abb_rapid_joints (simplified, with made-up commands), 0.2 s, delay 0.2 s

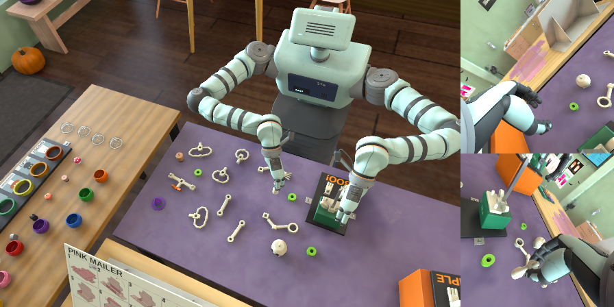R joints 98 46 -65 110 88 -87 80, 540 6 138, 1 0 -100, 84 55 0, 14, tips 12 25 105, 18 52 106, 4 51 105. L joints 104 75 -65 103 103 -92 82, 613 220 228, 0 -2 -100, -100 0 0, 35, tips 12 -16 104, 18 -63 105, 4 -64 106. Torso joints 127. Base. Camera 1064 135 1098, -49 -28 -82, -41 91 -7
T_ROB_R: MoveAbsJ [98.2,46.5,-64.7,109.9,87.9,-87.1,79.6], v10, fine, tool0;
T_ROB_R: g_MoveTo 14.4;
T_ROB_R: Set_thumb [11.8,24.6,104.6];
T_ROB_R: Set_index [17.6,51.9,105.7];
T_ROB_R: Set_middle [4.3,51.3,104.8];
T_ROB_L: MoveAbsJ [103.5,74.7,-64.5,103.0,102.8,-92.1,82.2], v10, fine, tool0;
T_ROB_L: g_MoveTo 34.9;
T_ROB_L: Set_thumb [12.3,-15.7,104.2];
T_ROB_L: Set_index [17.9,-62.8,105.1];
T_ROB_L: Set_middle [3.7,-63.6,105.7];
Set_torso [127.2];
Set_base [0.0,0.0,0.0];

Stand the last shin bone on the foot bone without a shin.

T_ROB_R: MoveAbsJ [103.6,35.8,-68.3,112.1,87.4,-91.4,91.4], v300, fine, tool0;
T_ROB_R: g_MoveTo 0.4;
T_ROB_R: Set_thumb [13.6,38.5,100.7];
T_ROB_R: Set_index [16.6,45.2,103.1];
T_ROB_R: Set_middle [4.5,48.4,103.6];
T_ROB_L: MoveAbsJ [103.2,73.9,-64.9,102.5,101.3,-91.9,82.3], v20, fine, tool0;
T_ROB_L: g_MoveTo 35.0;
T_ROB_L: Set_thumb [12.2,-15.7,104.2];
T_ROB_L: Set_index [17.9,-63.4,104.9];
T_ROB_L: Set_middle [3.6,-64.0,105.6];
